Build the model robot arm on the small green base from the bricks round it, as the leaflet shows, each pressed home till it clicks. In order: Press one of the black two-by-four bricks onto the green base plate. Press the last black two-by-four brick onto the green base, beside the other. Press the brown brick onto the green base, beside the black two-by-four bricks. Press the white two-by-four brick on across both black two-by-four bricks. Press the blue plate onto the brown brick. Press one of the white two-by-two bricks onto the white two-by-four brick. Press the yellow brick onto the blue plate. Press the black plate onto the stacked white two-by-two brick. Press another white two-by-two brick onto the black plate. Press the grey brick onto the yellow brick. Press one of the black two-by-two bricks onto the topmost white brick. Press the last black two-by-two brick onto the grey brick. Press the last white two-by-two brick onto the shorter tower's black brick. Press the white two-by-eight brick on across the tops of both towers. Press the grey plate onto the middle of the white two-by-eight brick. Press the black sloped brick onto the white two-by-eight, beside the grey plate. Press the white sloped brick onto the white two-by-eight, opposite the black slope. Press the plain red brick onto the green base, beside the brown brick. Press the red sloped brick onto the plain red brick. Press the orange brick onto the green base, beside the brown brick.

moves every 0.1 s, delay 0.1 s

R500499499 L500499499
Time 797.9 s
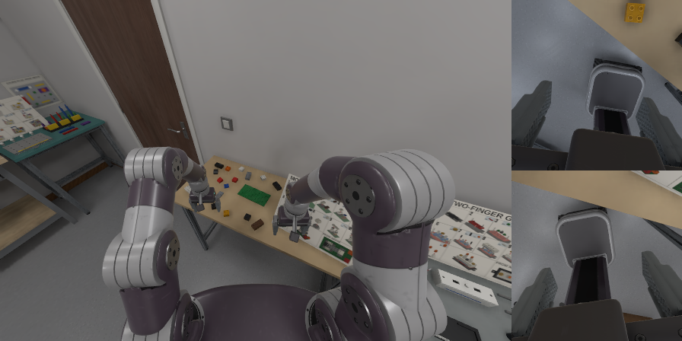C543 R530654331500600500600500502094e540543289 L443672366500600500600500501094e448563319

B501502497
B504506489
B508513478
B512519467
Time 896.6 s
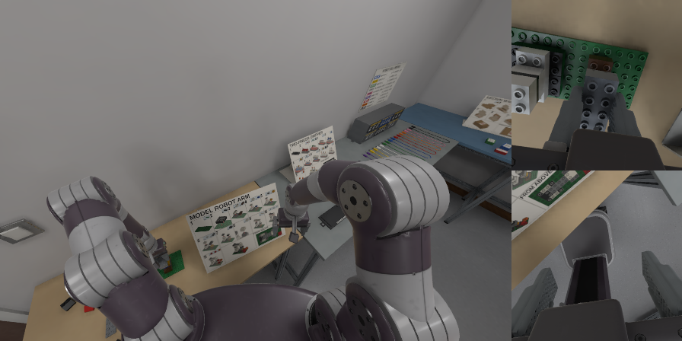C543 R530656332500600500600500502094e541545289 L397703321500600501588499547031e408577309

L501499499
hold
hold
L501502499499500501500
L501504500499499501500
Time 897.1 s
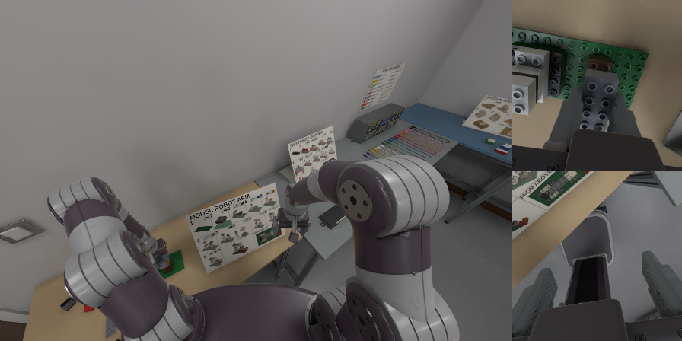C543 R530656332500600500600500502094e541545289 L397704321500600501588500547031e408578309

L501505500
L500503500
L500501499
L501500497
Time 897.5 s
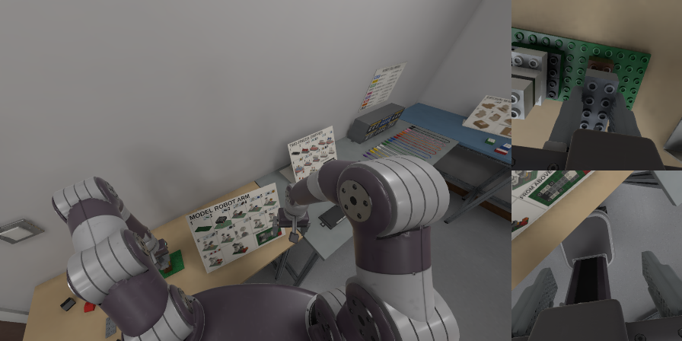C543 R530656332500600500600500502094e541545289 L396705322500600500588500548031e408579310

L503500497
L503500499
L501499500
L500499501
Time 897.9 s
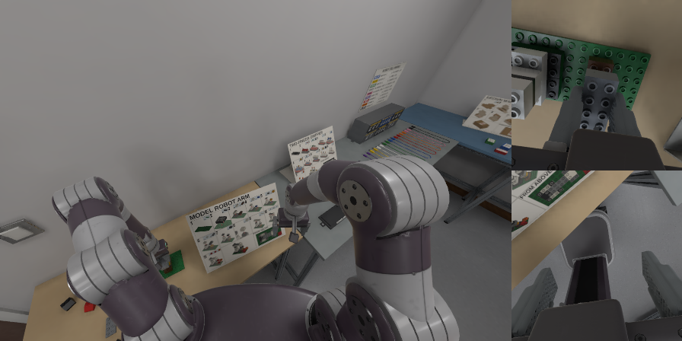C543 R530656332500600500600500502094e541545289 L397705321500600500588500548031e408579310

L500504500
L501509499
L501509498
hold
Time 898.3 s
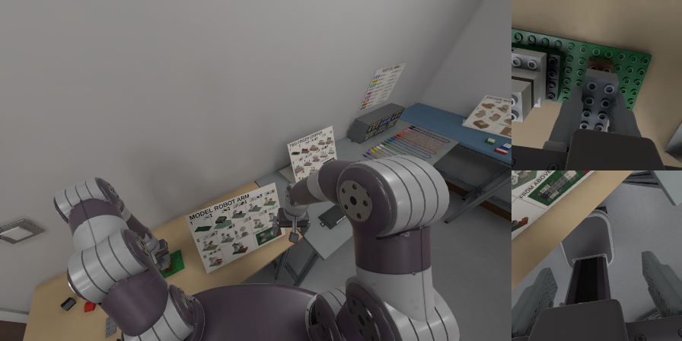C543 R530656332500600500600500502094e540545290 L396706322499600501588500548031e407580311

L501504498
L501501498
L501500499
hold
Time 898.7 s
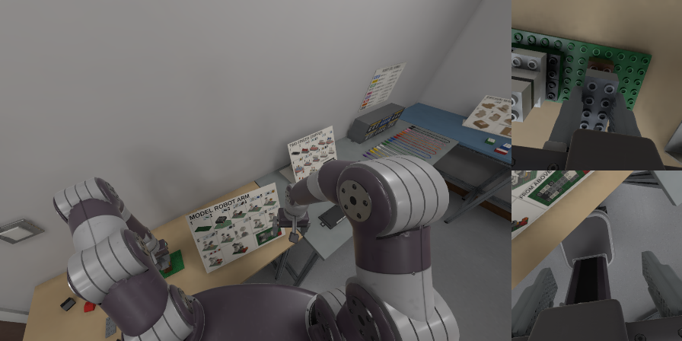C543 R530656332500600500600500502094e541545289 L397706321499600501588500548031e407580310

hold
L501500498500500500519
hold
hold
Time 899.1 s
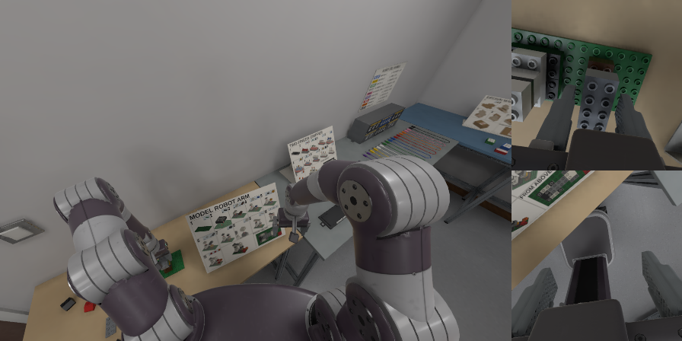C543 R530656332500600500600500502094e541545289 L397706321500600500588500548050e407580311

hold
L501497499
L501488499
L502477497
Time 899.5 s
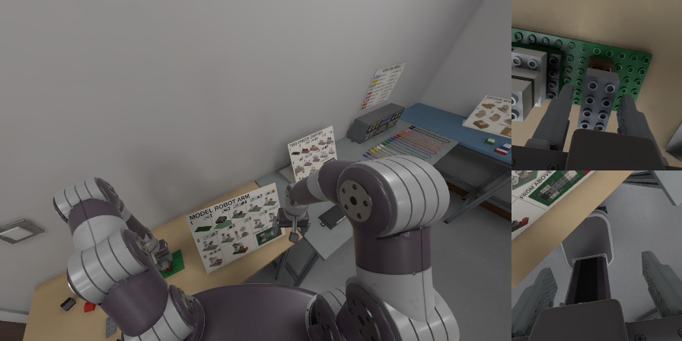C543 R530656332500600500600500502094e541545289 L397705321500600500588500548050e408579310

L504468490500497500500
L506465479500494500500
L503473464500489500500
L499484452500486500500
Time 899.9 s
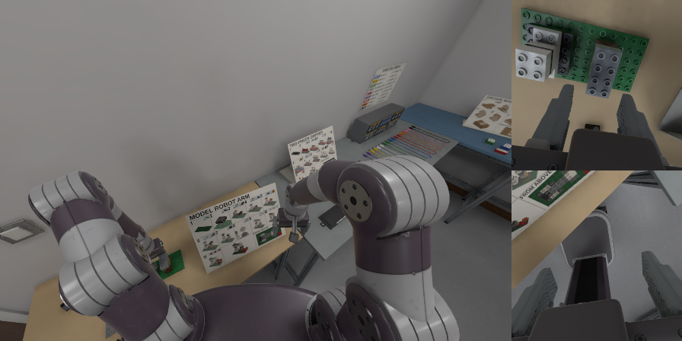C543 R530656332500600500600500502094e540545289 L398692313499600501583500555050e411566301

L495495445500484500500
L492504444500484500500e482501464
Re501501498 L490510445500484499500e486509459
L489514446500485499500
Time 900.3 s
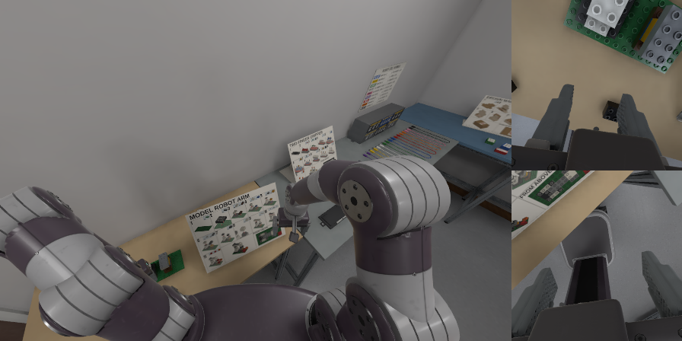C543 R530655332500600500600500502094e541544289 L395692291499600500569500572050e405565286

L487516448500484499500
L485518449500484499500
L481520451500484500500
L479522454500484501500
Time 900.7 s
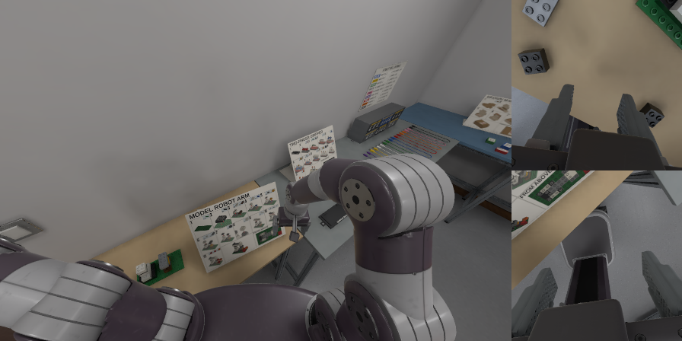C543 R530655332500600500600500502094e541544289 L389700269500600501551499586050e394573268

L477523460500484501500
L475523468499485501500
L478518480499488500500
L483512492499491500500
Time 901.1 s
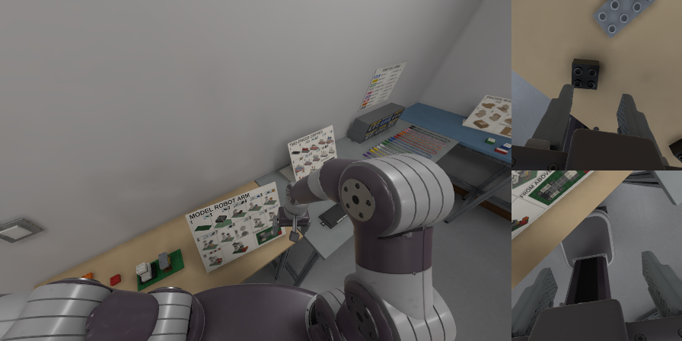C543 R530655332500600500600500502094e541544289 L381710256500600501533499595050e387582257

L490505498500494501500
Le531507503
Le533505504
Le534506504
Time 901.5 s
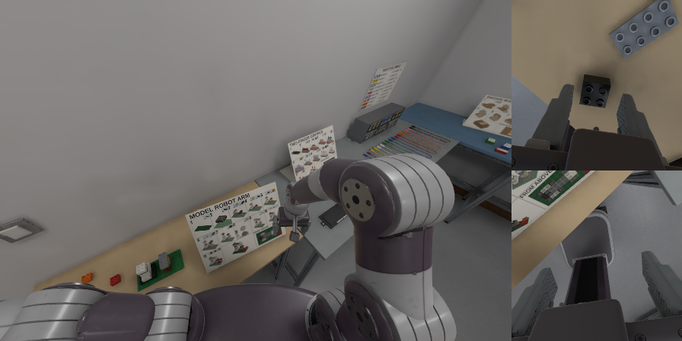C543 R530655332500600500600500502094e541544289 L378712255500600501527499596050e385584256

Le534506504
L500500500e533506504
hold
hold
L501505499500501500500
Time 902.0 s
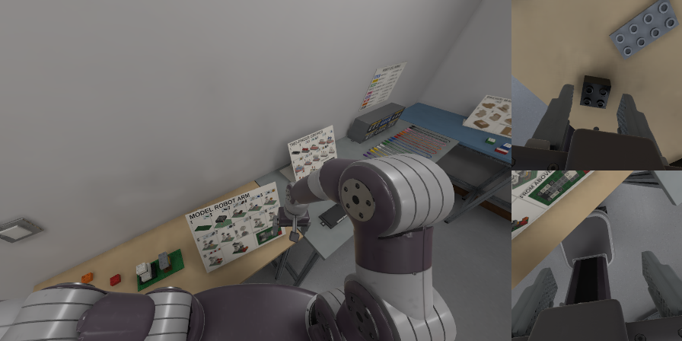C543 R530655332500600500600500502094e541544289 L378712255500600501528499596050e385584256

L501510498
L501512499
L501511500
L501508500
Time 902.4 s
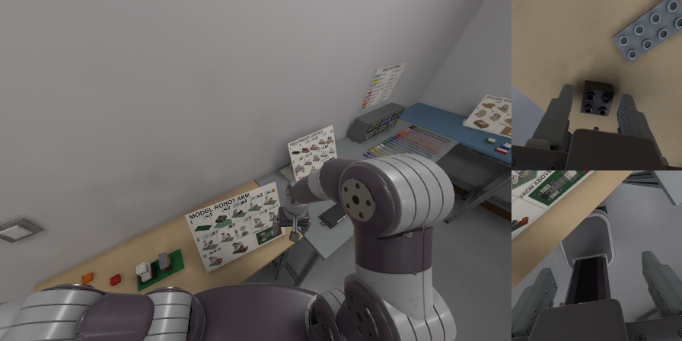C543 R530655332500600500600500502094e541544289 L378717255500600501528499596050e384589255

L501504500
hold
L500499500
hold
L500499500500500500473
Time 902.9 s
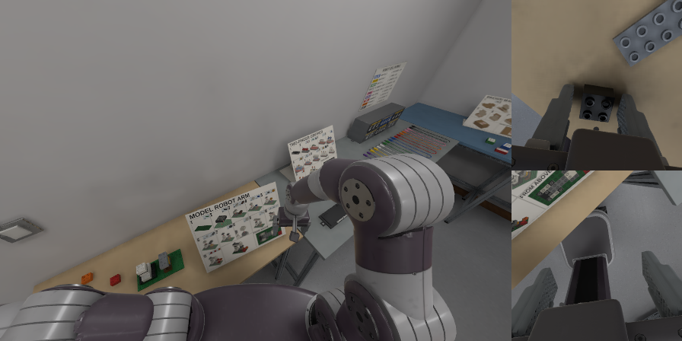C543 R530655332500600500600500502094e541544289 L378718255500600501528499596050e383590255

L501499500
hold
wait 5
L501499501
hold
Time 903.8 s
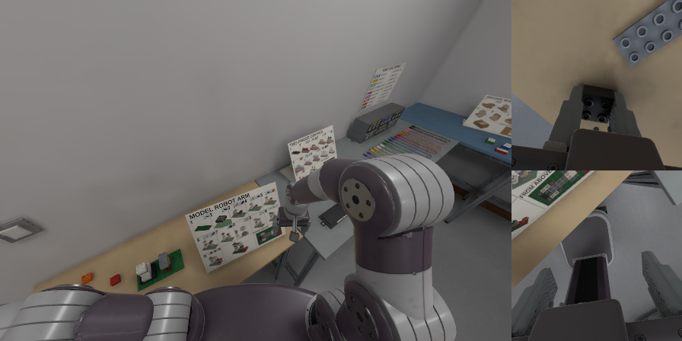C543 R530655332500600500600500502094e541544289 L378718255500600501528499596031e383590255

hold
hold
L501489501
L501478503
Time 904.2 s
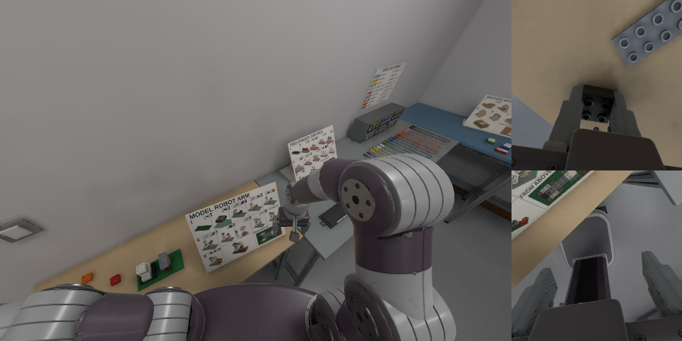C543 R530655332500600500600500502094e541544289 L378716255500600501528499596031e384589256

L502467512500496500500
L503463522500492500500
L503465532500489500500
L504471537500486499500
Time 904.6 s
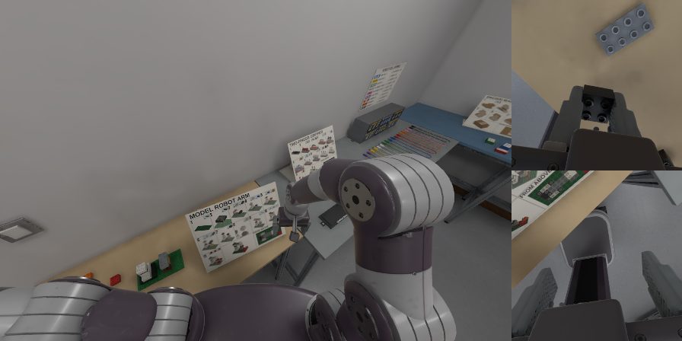C543 R530655332500600500600500502094e541544289 L378702264499600501519500598031e387574264

L504479536501486499500
L505488526501490499500
L505497512
hold
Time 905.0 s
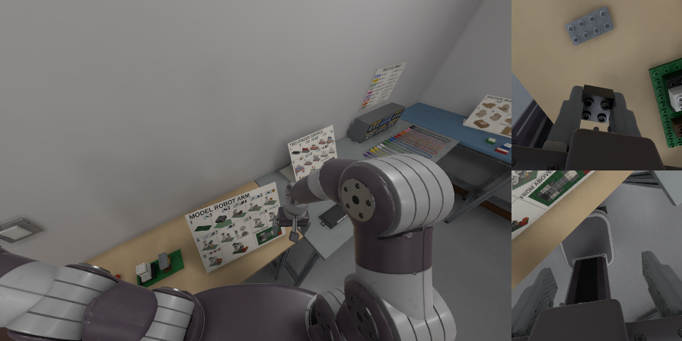C543 R530655332500600500600500502094e541544289 L378696274499600500505500600031e389568273

hold
hold
L502499500501500500500
hold
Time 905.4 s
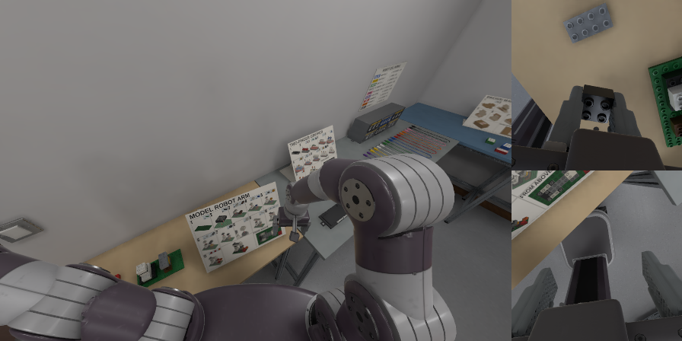C543 R530655332500600500600500502094e541544289 L379696275499600500505500600031e389569273

hold
hold
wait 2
L500499499
hold
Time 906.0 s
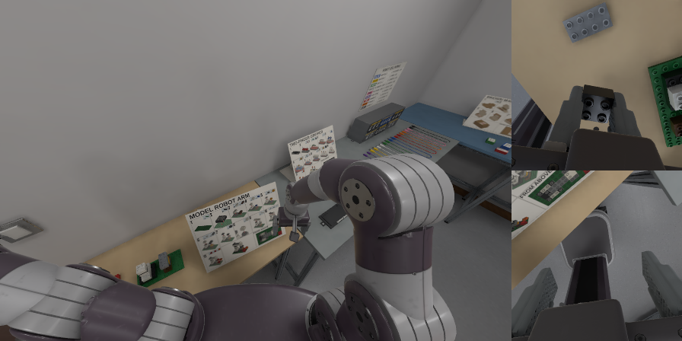C543 R530655332500600500600500502094e541544289 L378696275499600500505500600031e389569273

L501499499
hold
hold
L502498505501498500500
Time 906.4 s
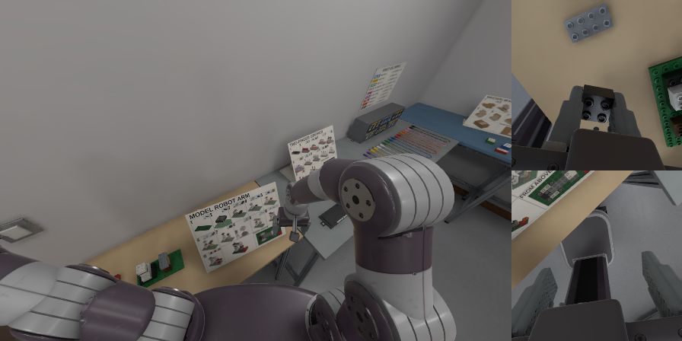C543 R530655332500600500600500502094e541544289 L379696274499600500505500600031e389569273

L502497508501497500500
hold
hold
hold
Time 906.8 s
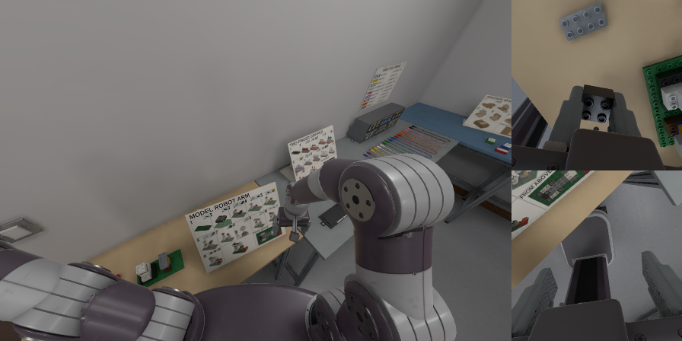C543 R530655332500600500600500502094e541544289 L379695276499600500502500600031e389568275

hold
L502497505499497497500
L503495514498495495500
L504493524499493494500
L503490536499488496500
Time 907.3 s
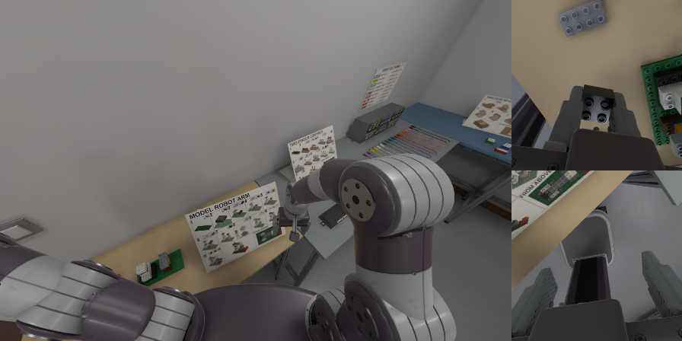C543 R530655332500600500600500502094e541544289 L379694281504600498497502600031e391567280

L502487546499484499500
L502486551499483502500
L502489551500482503500
L502494545501482503500
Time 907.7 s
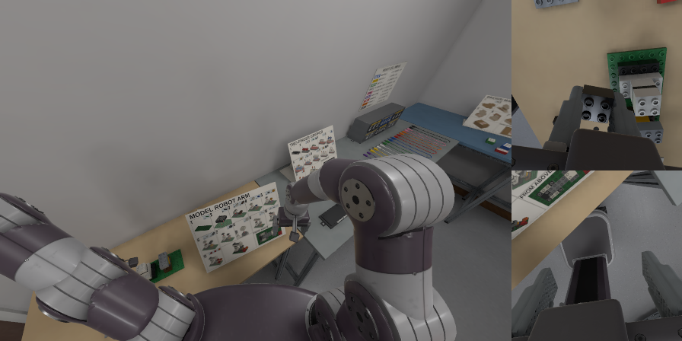C543 R530655332500600500600500502094e541544289 L380690297505600497478504597031e396565290

L501499535502483503500
L500505519503487503500
L500509507503490502500
L500508501
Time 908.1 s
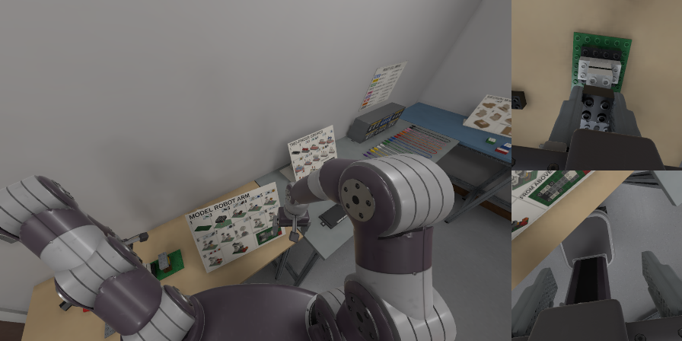C543 R530655332500600500600500502094e541544288 L380690312501600499454501589031e399567299

L500504500
L501501500
hold
L501499499
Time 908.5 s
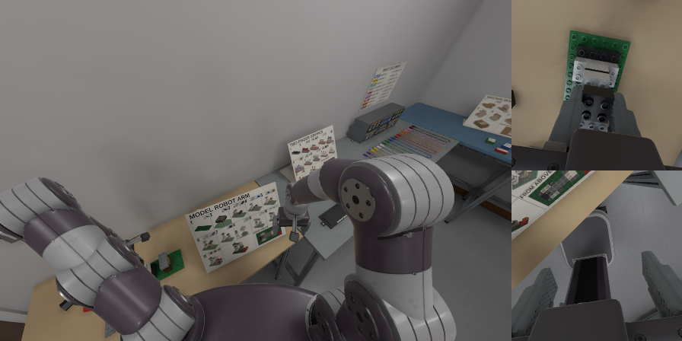C543 R530655332500600500600500502094e541544289 L379692312500600500452500588031e399568299

hold
L500500498
L500501497500500501500
L499502496
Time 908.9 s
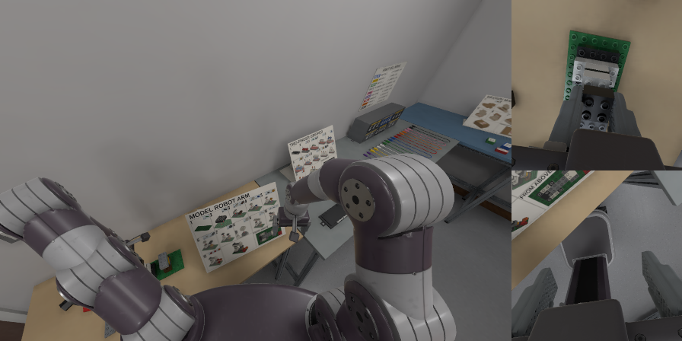C543 R530655332500600500600500502094e541544289 L379693312500600501452500588031e398569299

L500502497499500501500
L501502498
L502503500
L502503500
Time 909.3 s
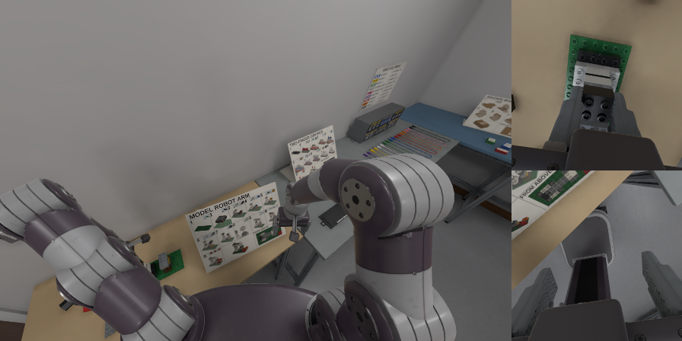C543 R530655332500600500600500502094e541544289 L379694311499600500452500588031e398570300

L500501499
hold
L500501498
L501501497
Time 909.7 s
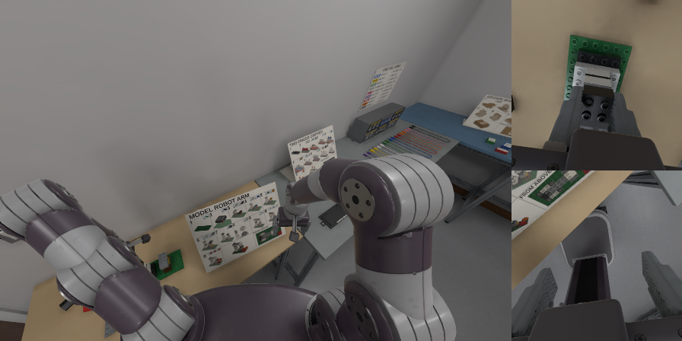C543 R530655332500600500600500502094e541544289 L378694311499600499452500588031e397570300

L502500499
L502501500
L501505500
L501509499
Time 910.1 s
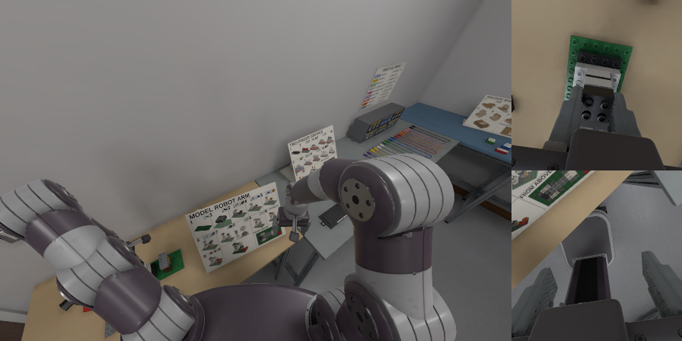C543 R530655332500600500600500502094e541544289 L379695311499600499452500588031e397571300

L501508499
L501506499
L501502499
L501500499
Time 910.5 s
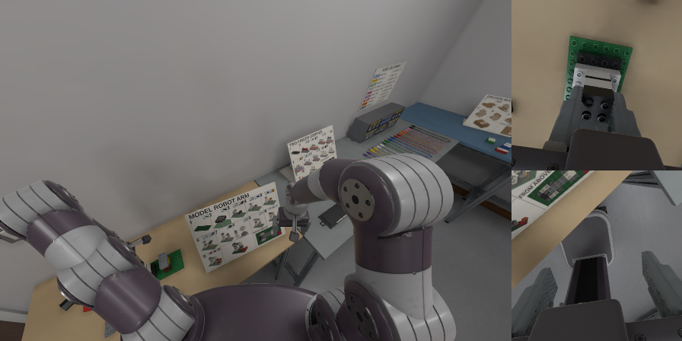C543 R530655332500600500600500502094e540544289 L378696312499600500452500588031e396571300

hold
L501499499
L501499499500500500490
hold
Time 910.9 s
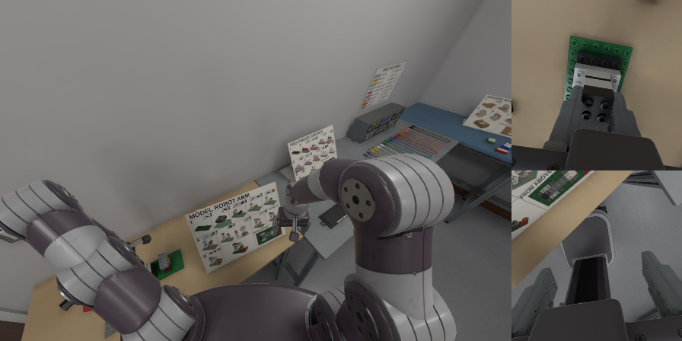C543 R530655332500600500600500502094e541544289 L379696311499600499452500588030e397571300

hold
hold
L501499500500500500519
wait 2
L501499499
L501496499
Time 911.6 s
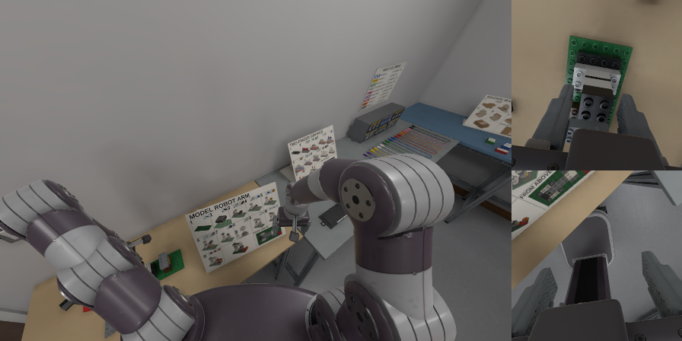C543 R530655332500600500600500502094e541544289 L379696311499600499452500588050e397571300

L501488499
L503479498
L508474496
L515476491501499500500
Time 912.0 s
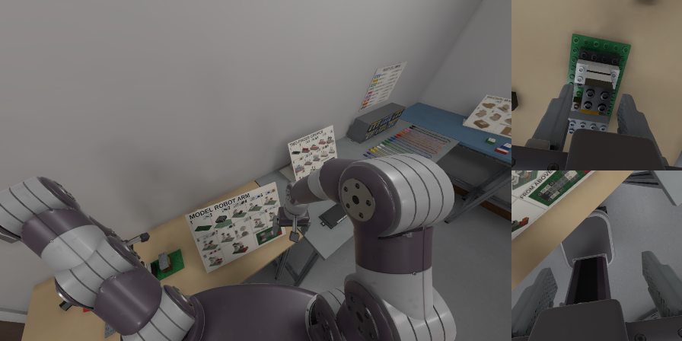C543 R530655332500600500600500502094e541544289 L380688311499600500452500588050e401565298

L526487485500498500500
L536499479500498500500
L541509477500498499500
L542516476500498499500
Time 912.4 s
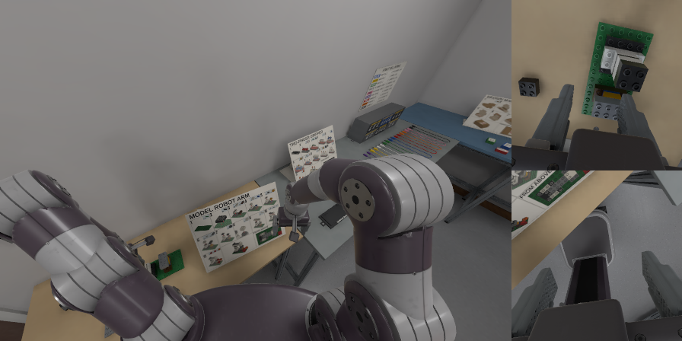C543 R530655332500600500600500502094e541544289 L393687304499600500450499586050e405560296

L540522477500498500500
L539525476500498500500
L538528478500498499500
L535530480
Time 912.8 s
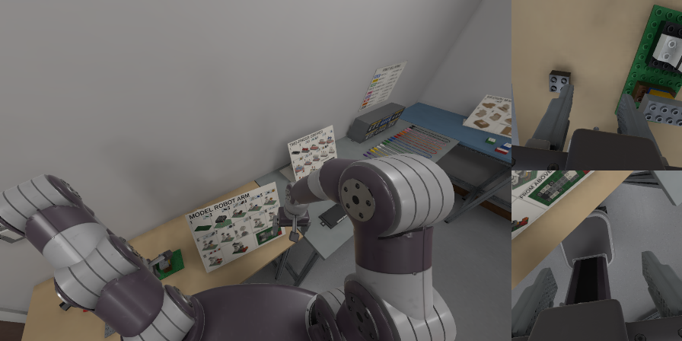C543 R530655332500600500600500502094e541544289 L409698295500600501447499585050e399572302

L529530483500498500500
L522527487
L514522492500498500500
L507515497
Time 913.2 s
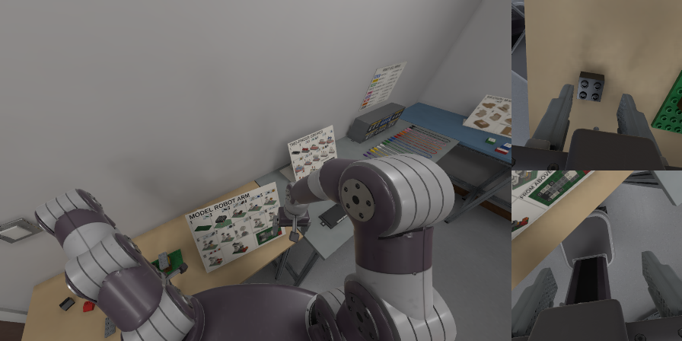C543 R530655332500600500600500502094e541544289 L419710289500600500445500584050e394590309

hold
L502501499
hold
hold
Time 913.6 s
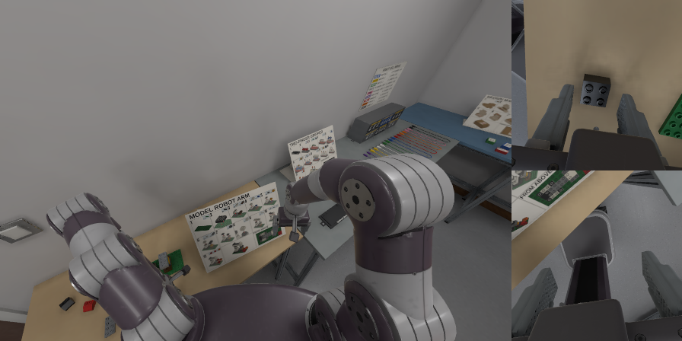C543 R530655332500600500600500502094e541544289 L420712289500600500445500583050e394593310

L501504498
L501510498
L501513498
Re500499500 L500512499e500512499
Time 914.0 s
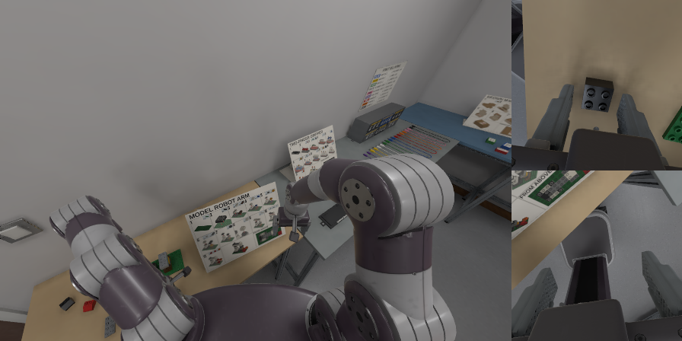C543 R530655332500600500600500502094e541544289 L420715289500600500445500583050e393597310

L500508500e501507499
Le502503498
L501500499
hold
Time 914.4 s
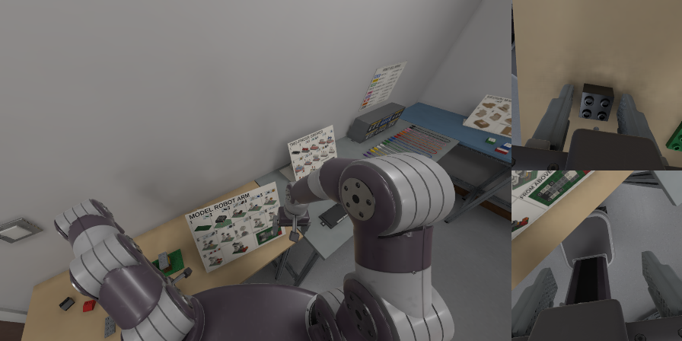C543 R530655332500600500600500502094e541543289 L420718289500600500445500583050e393599309

hold
L501499500500500500473
hold
hold
hold
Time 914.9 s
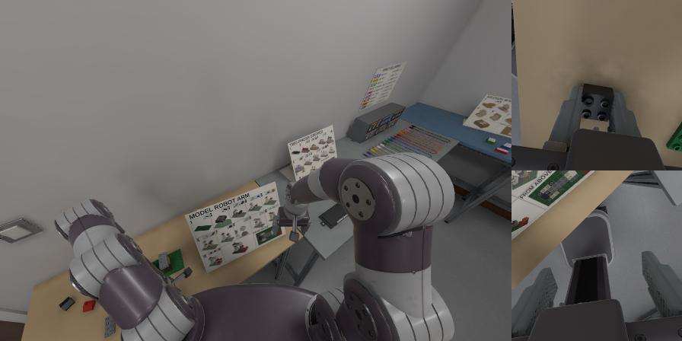C543 R530655332500600500600500502094e541543289 L420718289500600500445500583031e393599310

hold
hold
L500488500
Re500499500 L498477502e511469493
L491468512e520452491
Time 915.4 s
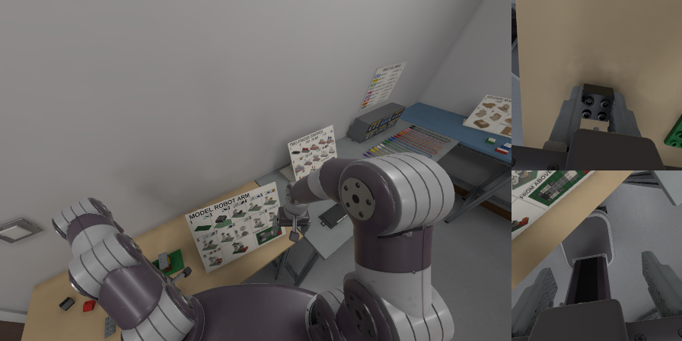C543 R530655332500600500600500502094e541543289 L419713289500600501445499583031e396593308

L485465522500501500500e526445493
L478467532500502500500e527448494
L473472539500503500500e523459496
L470477542500503499500e518471498
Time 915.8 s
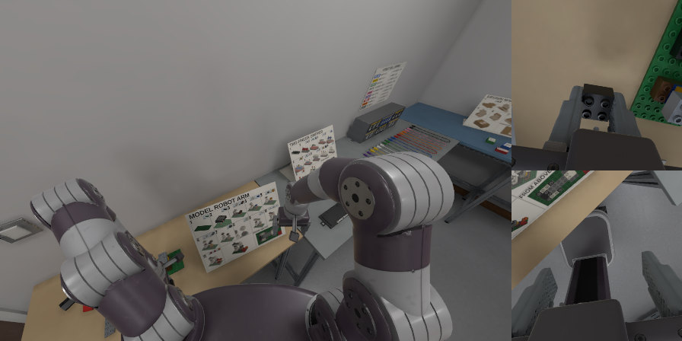C543 R530655332500600500600500502094e540543289 L412701300499600500446499584031e403576307

L469482543500503499500
L473488538500503500500
L477492532501503501500
L485499521501502501500
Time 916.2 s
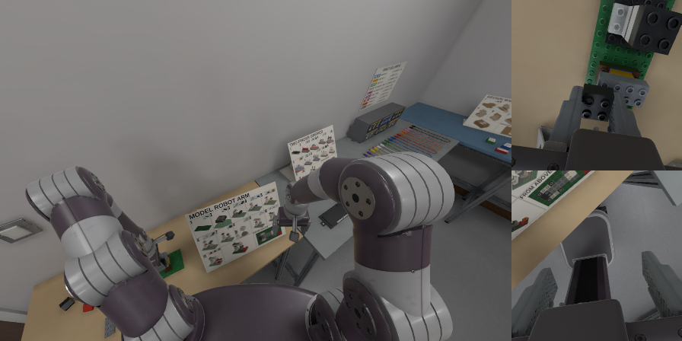C543 R530655332500600500600500502094e541543289 L398694318500600500451500587031e409568307

L493505510500502500500
L499506502
L500504500
hold
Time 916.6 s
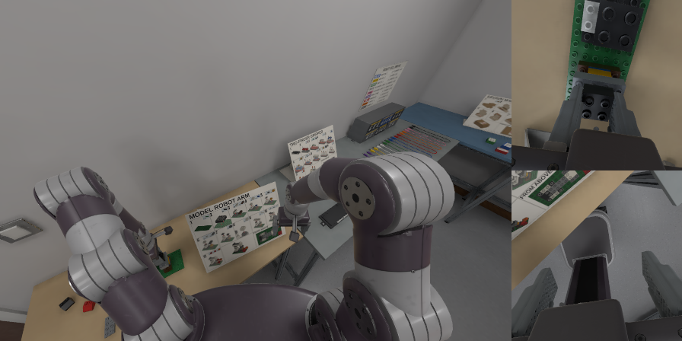C543 R530655332500600500600500502094e541543289 L396697321500600500452500588031e408571309

hold
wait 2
L502501500
L502503501501500500500
L501503501
